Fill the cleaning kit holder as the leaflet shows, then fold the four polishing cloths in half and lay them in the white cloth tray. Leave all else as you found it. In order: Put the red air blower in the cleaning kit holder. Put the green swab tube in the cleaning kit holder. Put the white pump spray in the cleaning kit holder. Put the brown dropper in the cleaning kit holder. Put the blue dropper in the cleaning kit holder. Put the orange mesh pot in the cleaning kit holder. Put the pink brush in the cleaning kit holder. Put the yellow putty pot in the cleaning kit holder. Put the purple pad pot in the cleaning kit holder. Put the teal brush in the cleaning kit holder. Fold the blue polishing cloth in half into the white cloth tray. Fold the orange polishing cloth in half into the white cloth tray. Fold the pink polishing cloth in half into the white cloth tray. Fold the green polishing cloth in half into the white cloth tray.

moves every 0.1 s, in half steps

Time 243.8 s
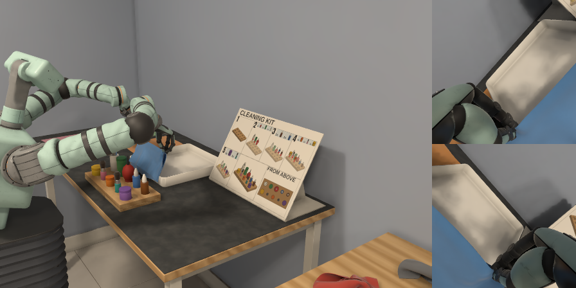C518 R452630629496600497581506559000t512538602i518543605m504544604e444583542 L424630669495600497419494441000t511465603i518460605m503457603e338583689

R527518517498500502500 L525518519498500502500
R524522516498500502500 L523522518498500502500
R522526516499500504500 L522524516500500502500
R522526514499500504500 L520526516500500502500
R524526514498500502500 L522526516498500502500
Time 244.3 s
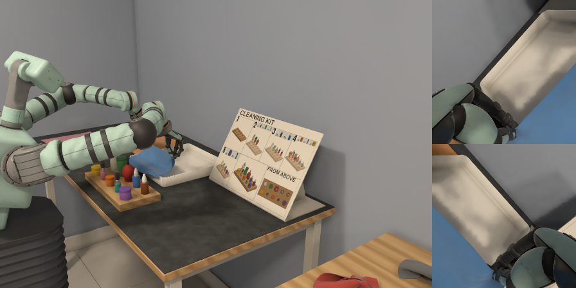C518 R459638634492600494580510559000t512538602i518543605m504544604e445588547 L431638674493600495419491442000t511465603i518460605m503457603e344589687

R522526514498500502500 L522524516497500504500
R522526516498500502500 L520526516497500504500
R522526514498500502500 L520526516498500502500
R522524514500500502500 L522526516500500502500
R522524514500500502500 L522524516500500502500
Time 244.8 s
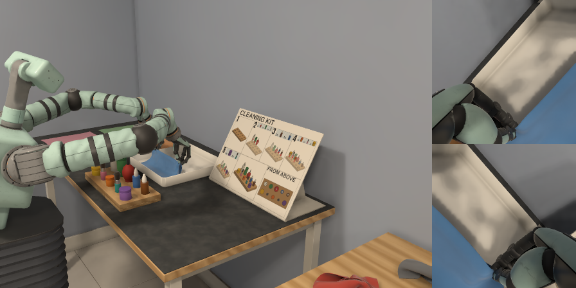C518 R466646639489599492580513558000t512538602i518543605m504544604e444595553 L437646678489599492420487442000t511465603i518460605m503457603e349595685

R522526514500500502500 L520524516498500502500
R522526514500500502500 L520524516
R520524514498500502500 L520524516500500500500
R516518511 L516520513500500500500
R513514508 L511514508
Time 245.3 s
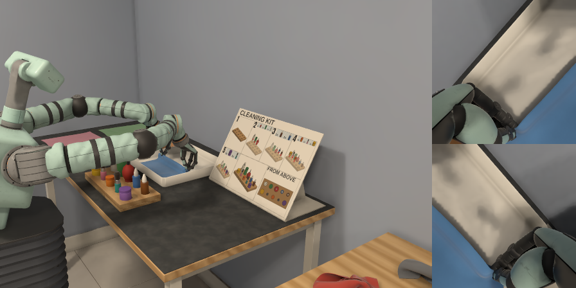C518 R472653643487599490580516558000t512538602i518543605m504544604e443601560 L443653683487599491420484442000t511465603i518460605m503457603e355600682

R508508503 L507508505
R504504501 L504504503
hold
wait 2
Rt504522488i498481490m500494496 Lt505476488i496520489m501505498
Rt502507496i499494496m500502499 Lt503490496i499504497m501497500
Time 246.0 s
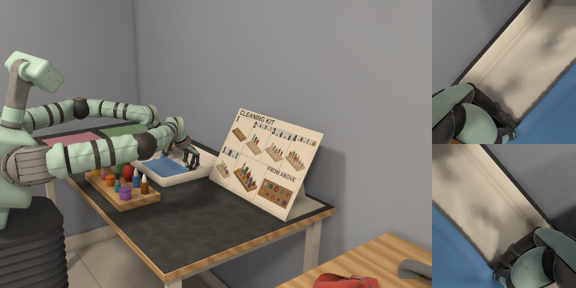C518 R473655644487599490580516558000t512538602i518543605m503544604e442602561 L444655684488599491420485442000t511465603i518460605m503457603e356602681

Rt501489502i500510500m500511501 Lt502508501i500488500m501488502
Rt501482502i500515500m501514501 Lt502515502i500483501m501485502
Rt502480503i500515500m501513502 Lt502518502i499482499m501487501
Rt500488501i500509500m500507501 Lt501512501i499489500m500494500
Rt500496500i500502500m500502500 Lt500504500i499496500
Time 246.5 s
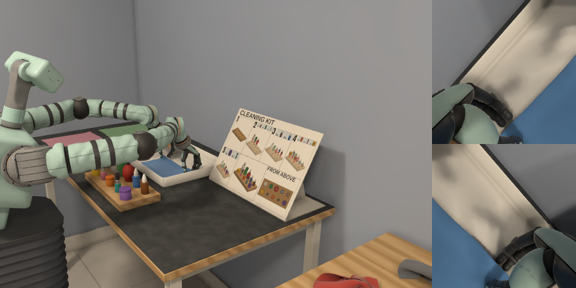C518 R473655644487599490580516558026t513520604i518559605m504559605e442602561 L444655684488599491420485442026t513480604i518441605m504441605e356602681

hold
Li500501500
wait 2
R498492500 L498492498
R498484500502500498500 L498484498
R496472497503500496500 L498474498502500498500
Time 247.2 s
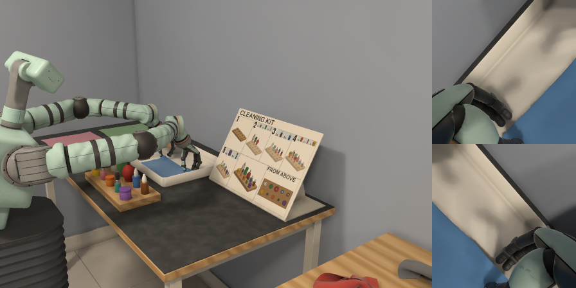C518 R473653644488599491580515558026t513520604i518559605m504559605e442601561 L445653684488599491420485442027t513480604i518441605m503441605e356601681

R497462495503500496500 L496462497503500496500
R497452495505500497500 L496450497503500494500
R495442495505502495500 L495442495505500495500
R489436492505502493500 L490438490505500495500
R486436489508500491500e501466484 L486434489505500493500e487466504
